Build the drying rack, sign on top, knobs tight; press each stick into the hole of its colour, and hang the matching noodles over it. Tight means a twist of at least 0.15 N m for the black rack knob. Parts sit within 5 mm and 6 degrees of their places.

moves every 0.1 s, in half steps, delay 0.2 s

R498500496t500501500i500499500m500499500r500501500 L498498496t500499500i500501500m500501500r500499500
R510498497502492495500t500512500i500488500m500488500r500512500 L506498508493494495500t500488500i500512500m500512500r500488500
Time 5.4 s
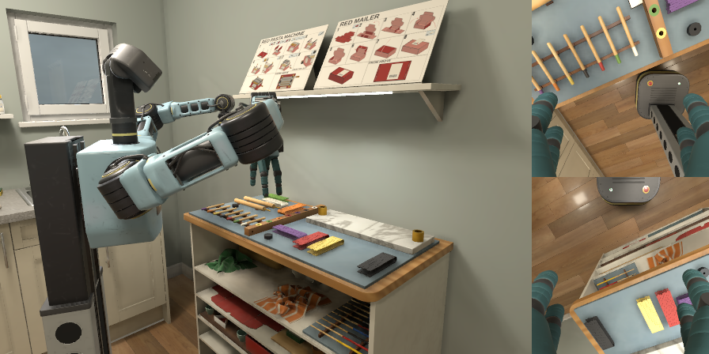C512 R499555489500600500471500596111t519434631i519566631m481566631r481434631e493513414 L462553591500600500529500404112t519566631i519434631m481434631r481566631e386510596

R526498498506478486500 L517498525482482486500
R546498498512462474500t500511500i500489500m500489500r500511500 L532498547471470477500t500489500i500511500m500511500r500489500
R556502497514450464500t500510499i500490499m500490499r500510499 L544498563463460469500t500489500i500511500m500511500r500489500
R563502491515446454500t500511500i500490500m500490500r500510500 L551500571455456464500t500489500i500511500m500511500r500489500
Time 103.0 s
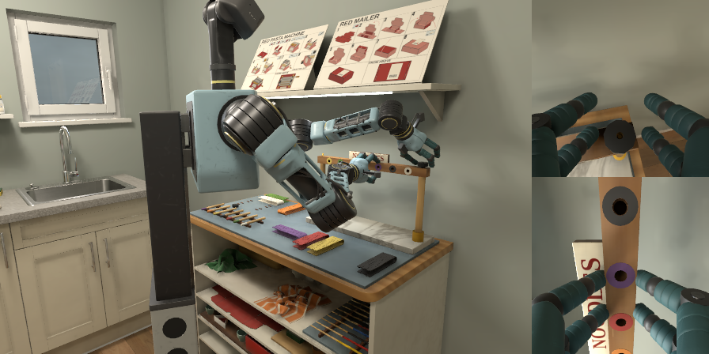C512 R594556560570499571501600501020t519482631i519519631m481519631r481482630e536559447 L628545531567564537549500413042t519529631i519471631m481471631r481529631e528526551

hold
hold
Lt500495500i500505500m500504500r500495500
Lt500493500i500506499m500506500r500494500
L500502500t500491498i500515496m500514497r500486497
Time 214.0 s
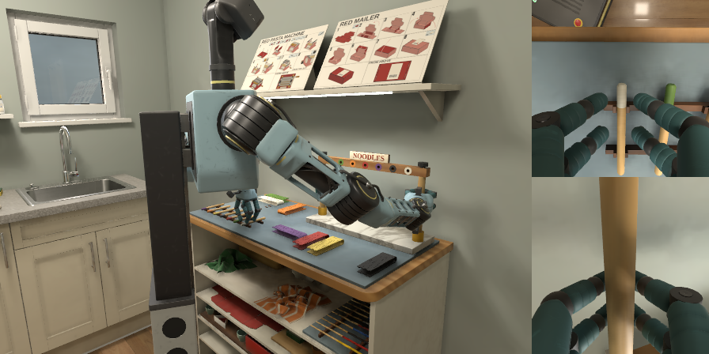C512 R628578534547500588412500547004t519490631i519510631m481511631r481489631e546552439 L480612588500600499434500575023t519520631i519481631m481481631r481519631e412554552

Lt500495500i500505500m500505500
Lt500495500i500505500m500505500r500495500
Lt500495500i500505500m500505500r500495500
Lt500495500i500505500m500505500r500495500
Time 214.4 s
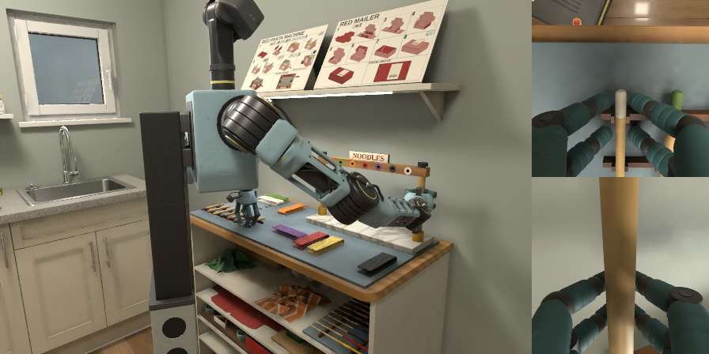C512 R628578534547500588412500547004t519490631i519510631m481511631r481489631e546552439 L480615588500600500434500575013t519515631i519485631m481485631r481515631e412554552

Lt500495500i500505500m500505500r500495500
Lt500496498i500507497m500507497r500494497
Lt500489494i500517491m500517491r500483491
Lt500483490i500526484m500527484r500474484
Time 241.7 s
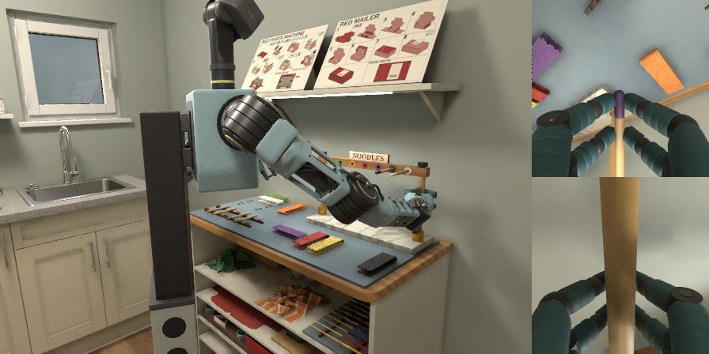C512 R628578534548500588412500548005t519489631i519511631m481510631r481489631e546552439 L509569606549587498502502600004t519509631i519489631m481489631r481509630e425557570

L610462397468504480500
L608464393463502485500
L606466390457498490500
L604470386453494494500
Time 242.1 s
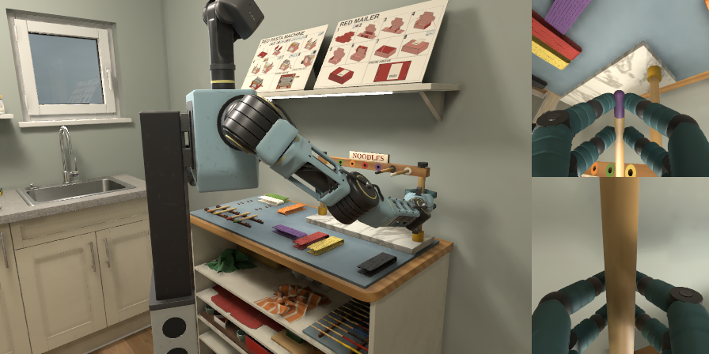C512 R628578534548500588412500548005t519489631i519511631m481510631r481489631e546552439 L529562588558579482506518598004t519509631i519489631m481489631r481509630e435559577

L602474385449488501500
L600478382446484509500e600508527
L598480378444480518500e614510515
L596484374444476527500e625512501
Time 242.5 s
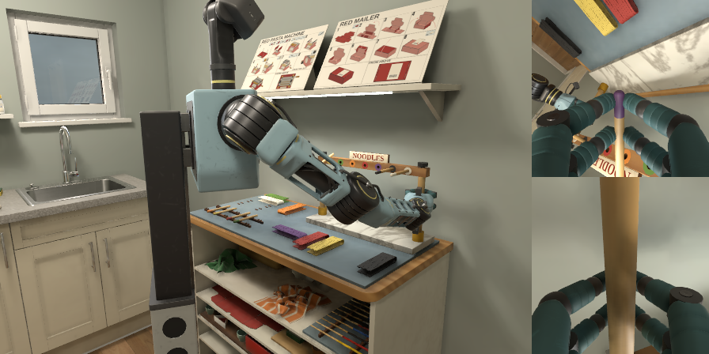C512 R628578534548500588412500548005t519489631i519511631m481510631r481489631e546552439 L547558568560571464500545589004t519509631i519489631m481489631r481509630e449559584

L594488374448472535500e631512485
L588494376452468539500e633512470
L580496396463468538500e620508463
L570498421472472534500
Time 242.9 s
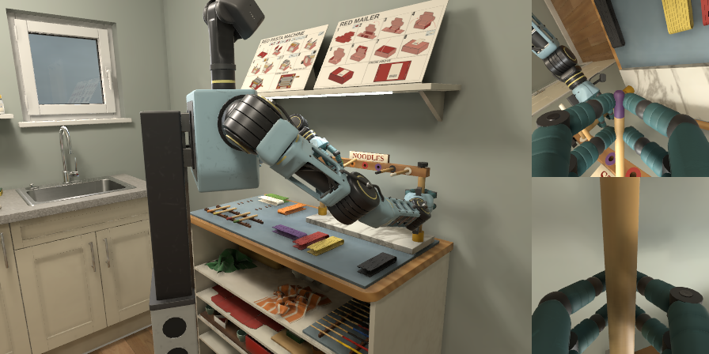C512 R628578534548500588412500548005t519489631i519511631m481510631r481489631e546552438 L564556547553569451476568569004t519509631i519489631m481489631r481509630e472561582

L557496456482482522500
L542498486490490512500
L523498502496494504500
hold
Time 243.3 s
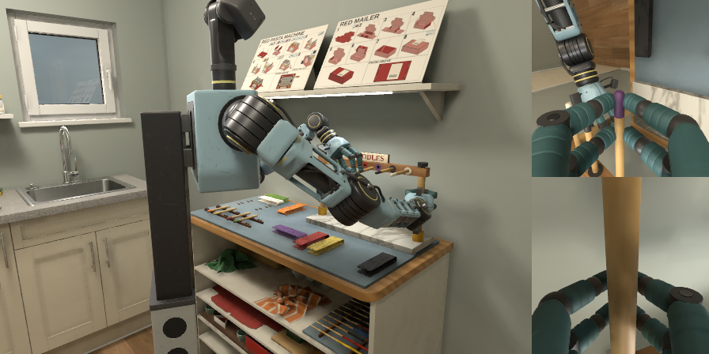C512 R628578534548500588412500548005t519489631i519511631m481510631r481489631e546552438 L575556537548570448456571556004t519509631i519489631m481489631r481509630e486561578

hold
hold
hold
hold
L503498501
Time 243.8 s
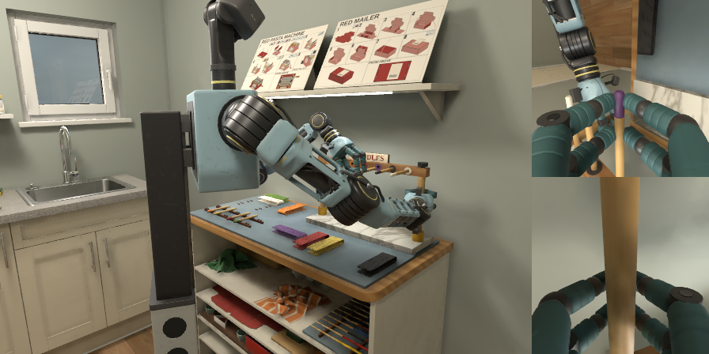C512 R628578534547500588412500547005t519489631i519511631m481510631r481489631e546552438 L576556538549570448455571554004t519509631i519489631m481489631r481509630e487561577

L506494504499502503500
L511492508
L514494511
L516496514
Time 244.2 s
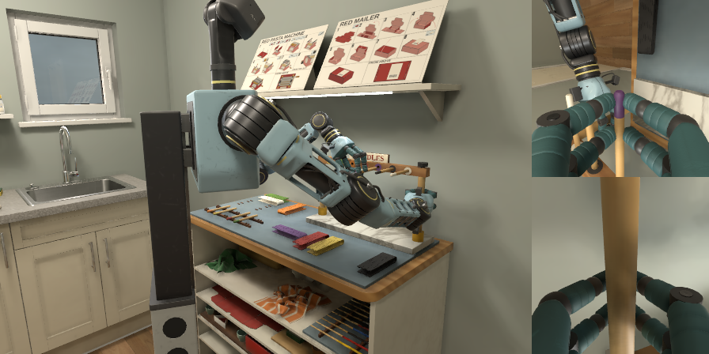C512 R628578534547500588412500547005t519489631i519511631m481510631r481489631e546552438 L577555539548571448455571554004t519509631i519489631m481489631r481509630e489560578

L518498514
L518496514498500501500
L518498514
L519496515497500504500
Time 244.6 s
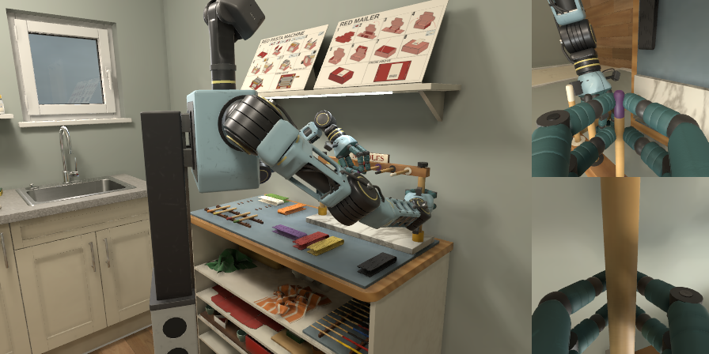C512 R628578534547500588412500547005t519489631i519511631m481510631r481489631e546552438 L581555542547571447455571554004t519509631i519489631m481490631r481509630e491558578

L520494517496500506500
L517494516
Rt500501500r500502499 L516494514497498504500
L515498513
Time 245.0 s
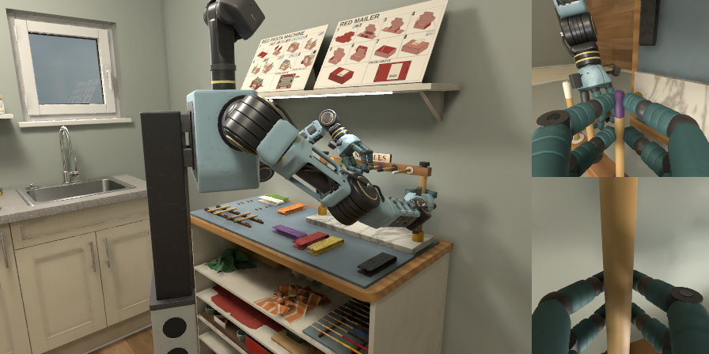C512 R628578534547500588412500547006t519489631i519511631m481510631r481488632e546552438 L584554545545571446452571553004t519509631i519489631m481490631r481509630e494556578

Rr500503499 L515498513
L515500513500500500500
Rr500504499
Rt500502500r500505498 L504502503501500497500
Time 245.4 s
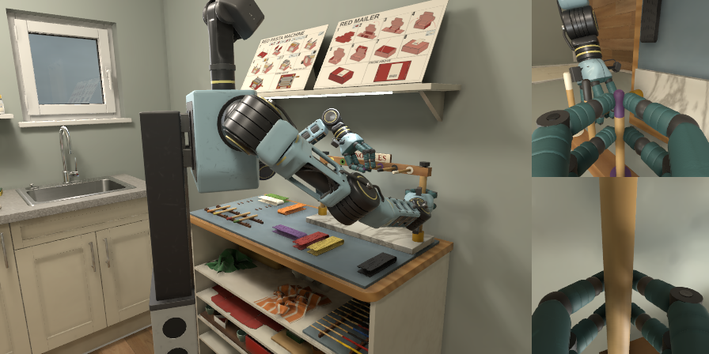C512 R628578533547500588412500547006t519488631i519511631m481511631r481487632e546552439 L586554546544571445452571552004t519509631i519489631m481490631r481509630e496555578

Rr500506498 L496504497503498496500
Rt500503499r500507497 L487504491504500496500
Rt500503499 L481504485504500496500
Rr500506498 L482502486
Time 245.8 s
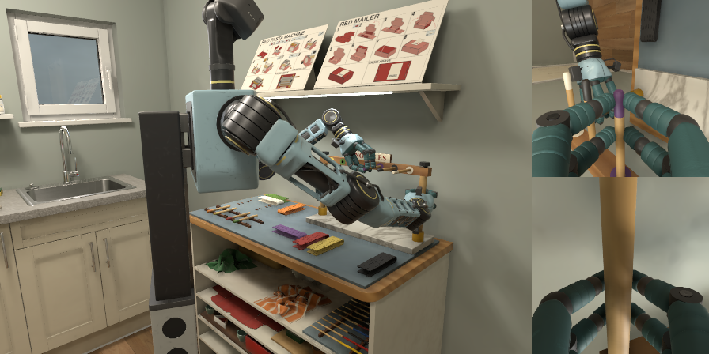C512 R628578534547500588412500547005t519489632i519511631m481511631r481488632e546552439 L586554546546571446452571552004t519509631i519489631m481490631r481509630e495555578

Rt500500499
Rt500499500r500499501
Rr500497501
hold
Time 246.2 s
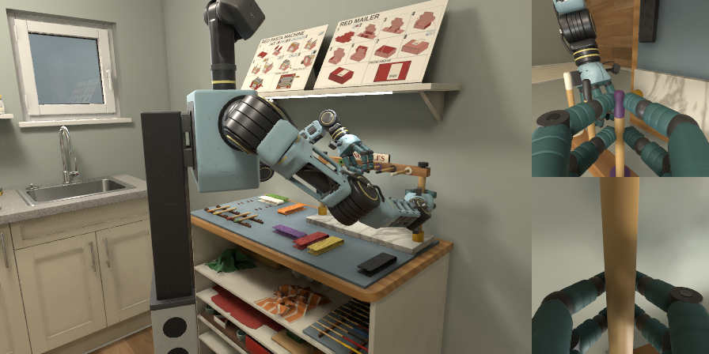C512 R628578534547500588412500547004t519490631i519511631m481510631r481493630e546552438 L584555544547571447454571553004t519509631i519489631m481490631r481509630e493557578

Lt500486493i500523487m500524487r500477487
L498500496t500494498i500510496m500510496r500490496
Lt500501500i500499500m500499500r500501500
Lt500503500i500497500m500497500r500503500
Lt500504500i500496500m500496500r500505500
Lt500509500i500492500m500492500r500509500
Li500493500
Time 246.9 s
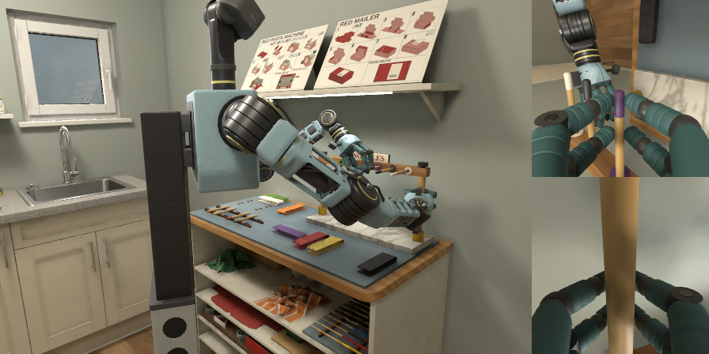C512 R628578534547500588412500547005t519490631i519511631m481510631r481490631e546552438 L584555544546571447453571553010t519512631i519486631m481487631r481512631e493557578

Li500496500m500495500r500505500
hold
hold
L497498499
L490490507501502497500
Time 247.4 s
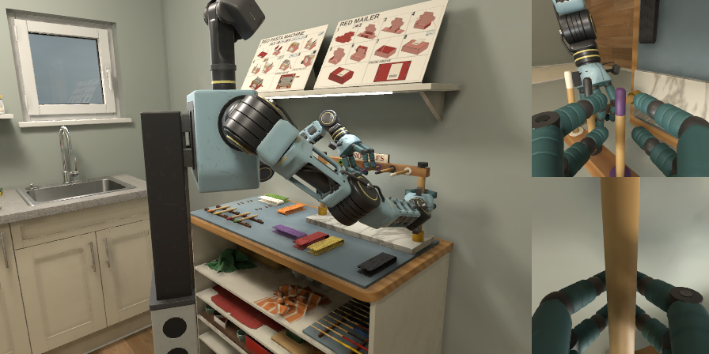C512 R628578534547500588412500547005t519490631i519511631m481510631r481490631e546552438 L584555544546571447453571553023t519520631i519480631m481480631r481519631e493557578

L478482520503504496500
L458480536508514489500
L437484553513526480500
L412498570520538472500e420506537
L393510582527544464500e397508535
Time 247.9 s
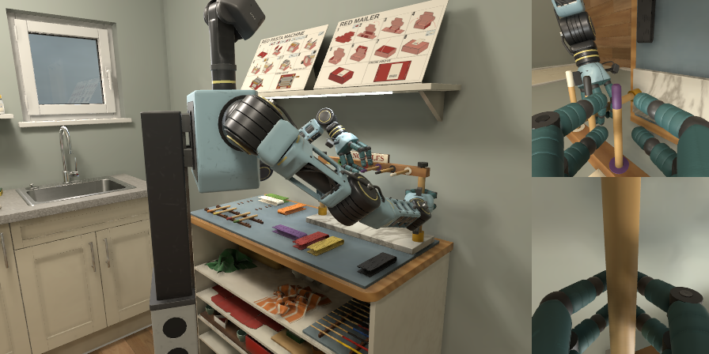C512 R628578534547500588412500547005t519490631i519511631m481510631r481490631e546552438 L579552549547570447459571557023t519520631i519480631m481480631r481519631e488556582

L381522588536546464500e379506531
L372530588542542468500e371500523
L368536585546534475500e368498509
L366540582546526484500e372500494
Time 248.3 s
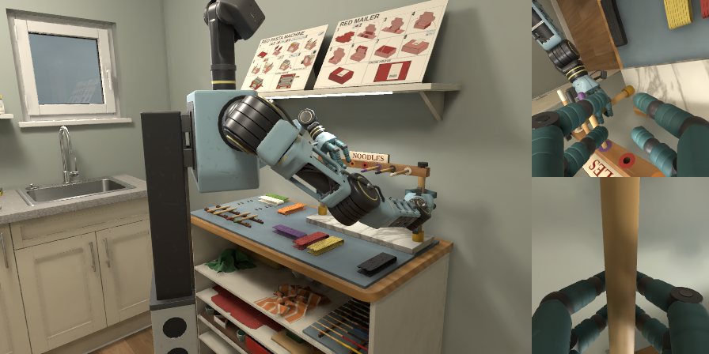C512 R628578534547500588412500547005t519490631i519511631m481510631r481490631e546552438 L561554563548570447490565576023t519520631i519480631m481480631r481519631e468558587

L366544577546516493500e378504475
L365550573543508501500e386506458
L365556569538498510500e392508444
L363560565533488517500e389498439
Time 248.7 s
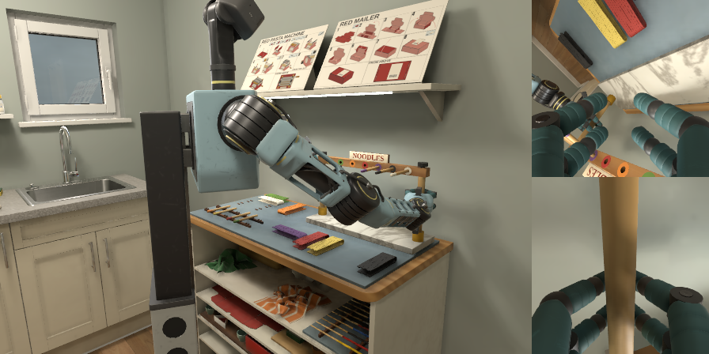C512 R628578534547500588412500547005t519490631i519511631m481510631r481490631e546552438 L538562578549578460507542590024t519520631i519480631m481480631r481519631e445559583

L363566561529480522500e387482438
L364570558524472526500e394476434
L364574554518466531500
L365576551514462533500
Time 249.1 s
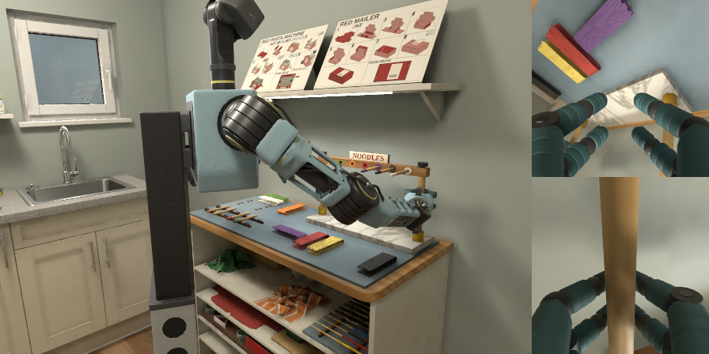C512 R628578534547500588412500547005t519490631i519511631m481510631r481490631e546552439 L515573590544587479497525597024t519520631i519480631m481480631r481519631e426558571

L366582546509456536500
L366584541506452539500e456488433
L367588537502450541500e470494439
L369590533500448540500
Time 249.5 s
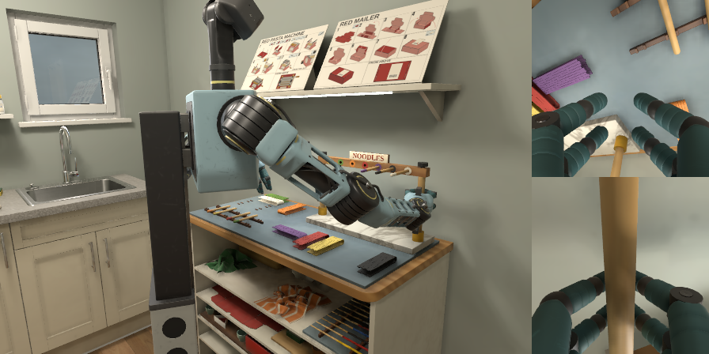C512 R628578534547500588412500547005t519490631i519511631m481510631r481490631e546552439 L492586599529595494471515594024t519520631i519480631m481480631r481519631e415555558

L382584527501450538500
L399574521499456534500
L430550512501470524500
hold
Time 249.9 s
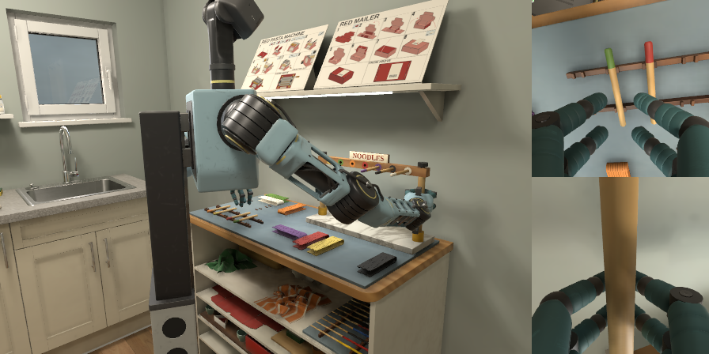C512 R628578534547500588412500547005t519490631i519511631m481510631r481490631e546552439 L470602605508600499442505581024t519520631i519480631m481480631r481519631e411554551

hold
hold
hold
hold
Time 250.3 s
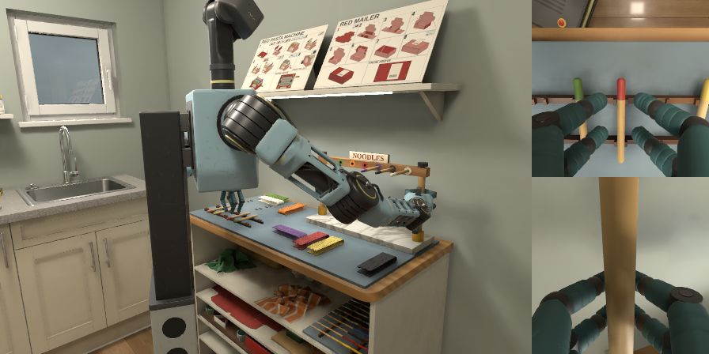C512 R628578534547500588412500547005t519490631i519511631m481510631r481490631e546552439 L463606607500600500434500575024t519520631i519480631m481480631r481519631e411553550

L497508499
L496518497
L496528497
L498534496
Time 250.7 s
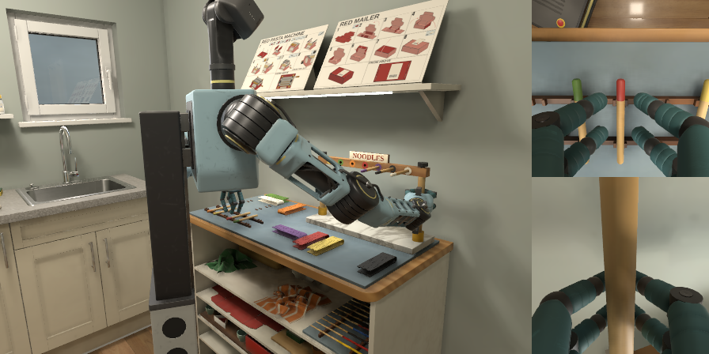C512 R628578534547500588412500547005t519490631i519511631m481510631r481490631e546552439 L463608607500600500434500575024t519520631i519480631m481480631r481519631e411554550

L498532496
L496528497t500495500i500505500m500505500r500496500
L496516497
Lt500495500i500505500m500505500r500496500
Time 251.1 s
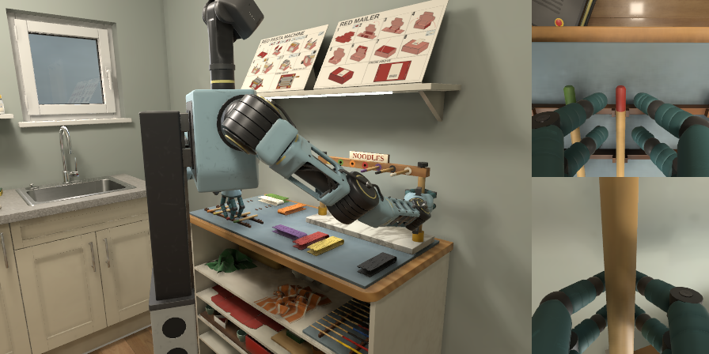C512 R628578534547500588412500547005t519490631i519511631m481510631r481490631e546552439 L463613607500600500434500575022t519519631i519481631m481481631r481519631e412554550

Lt500495500i500505500m500505500r500496500
Lt500495500i500505500m500505500r500496500
Lt500495500i500505500m500505500r500496500
Lt500495500i500505500m500505500r500496500
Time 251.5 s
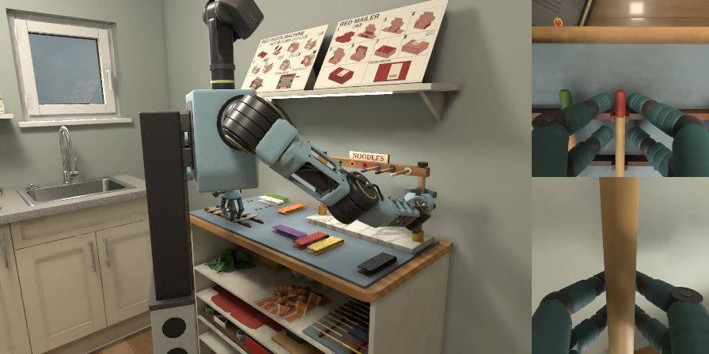C512 R628578534547500588412500547005t519490631i519511631m481510631r481490631e546552439 L463615607500600500434500575009t519512631i519487631m481487631r481514631e412555549

Lt499500500i500500499m500501500r500496500
Lt500498499i500502499m500502499r500499500
Lt500491496i500513494m500512494r500490495
Lt500484493i500523489m500523489r500480490
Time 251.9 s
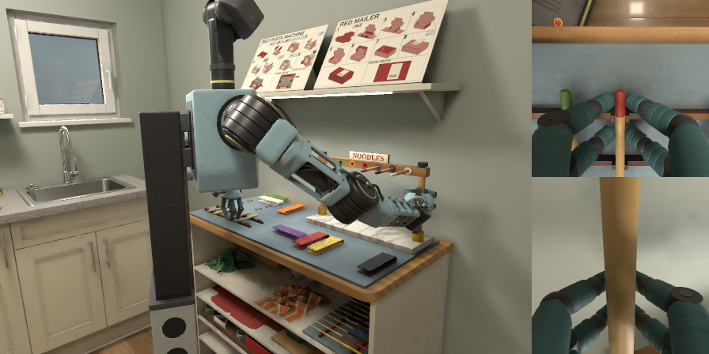C512 R628578534547500588412500547005t519490631i519511631m481510631r481490631e546552439 L463614607500600500434500575008t518511632i519487631m481488632r481512631e412554549

Lt500480490i500530483m500529483r500473484
L499496498
L499482498i500528484r500475485
L503464496
L518444491499508494500
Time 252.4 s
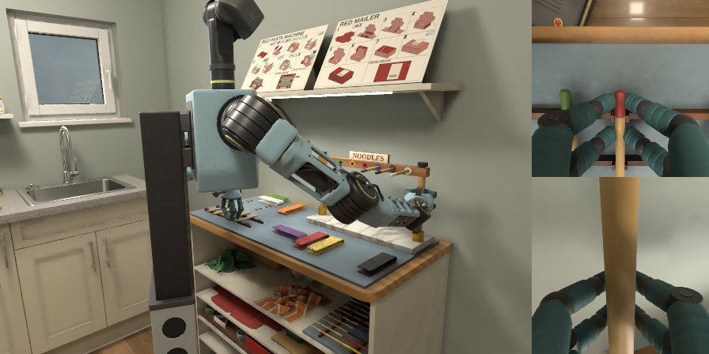C512 R628578534547500588412500547005t519490631i519511631m481510631r481490631e546552439 L463614607500600500434500575004t519509631i519490631m481490631r481510630e412554549

L539428488499516485500
L565416479500526473500e506506508
L587410473500534464500
L604410467498536459500
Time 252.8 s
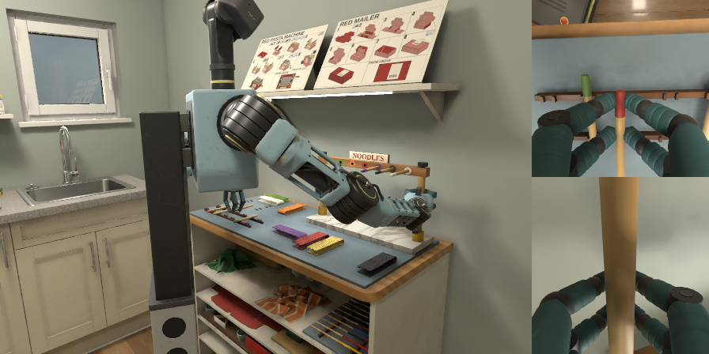C512 R628578534547500588412500547005t519490631i519511631m481510631r481490631e546552439 L469602605508600500441505580004t519509631i519490631m481490631r481510630e411553551

L613414462494536456500
L617418458491532455500
L619424452489526454500
L622428449485522456500
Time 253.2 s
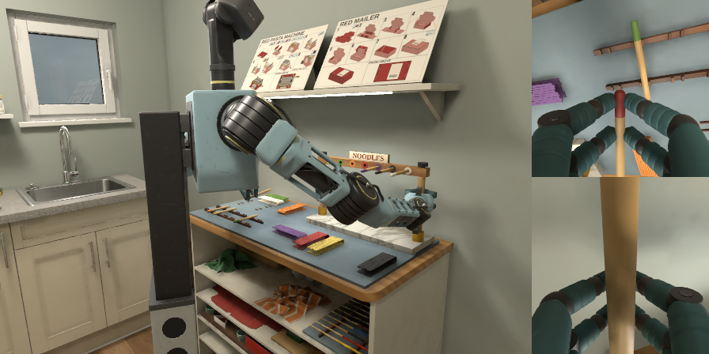C512 R628578534548500588412500548005t519490631i519511631m481510631r481490631e546552439 L488587599531595493461519590004t519509631i519490631m481490631r481510630e415557555

L622432444480518459500
L623436442472514462500
L624440439468512467500e580532545
L624444435463510474500
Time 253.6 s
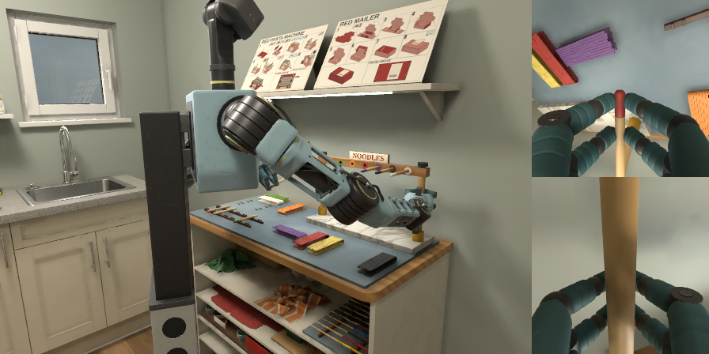C512 R628578534548500588412500548005t519490631i519511631m481510631r481490631e546552439 L510575590551583479479536591004t519509631i519490631m481490631r481510630e425562562

L623448428460506482500
L622450422461504493500
L619454415461500502500
L615458408463496511500
